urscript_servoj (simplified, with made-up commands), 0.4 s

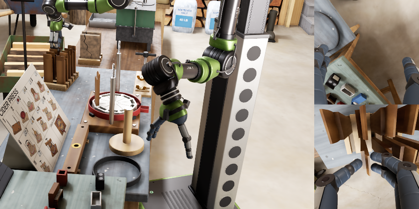R joints 33 36 47 -36 -82 -89, 544 -587 169, 3 7 -100, 49 87 8, 14, tips 0 -16 145, 12 15 146, -12 15 147. L joints 29 -4 109 -41 -102 -99, 355 452 211, 0 0 -100, -50 86 0, 126, tips 0 75 145, 12 -74 147, -12 -74 147. Torso joints 738. Base. Camera 838 1478 905, -35 -83 -44, -93 35 8
right: servoj([0.5801, 0.6216, 0.8264, -0.6247, -1.4353, -1.5534])
right: rq_move(227)
right: set_thumb([0.000, -0.016, 0.145])
right: set_index([0.012, 0.015, 0.146])
right: set_middle([-0.012, 0.015, 0.147])
left: servoj([0.5060, -0.0652, 1.8948, -0.7164, -1.7850, -1.7252])
left: rq_move(0)
left: set_thumb([0.000, 0.075, 0.145])
left: set_index([0.012, -0.074, 0.147])
left: set_middle([-0.012, -0.074, 0.147])
set_torso([0.738])
set_base([0.000, 0.000, 0.0000])

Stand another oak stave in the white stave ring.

right: servoj([0.5796, 0.6137, 0.8369, -0.6238, -1.4287, -1.5481])
right: rq_move(248)
right: set_thumb([0.000, -0.011, 0.145])
right: set_index([0.012, 0.010, 0.146])
right: set_middle([-0.012, 0.008, 0.147])
set_base([0.000, 0.000, 0.0001])
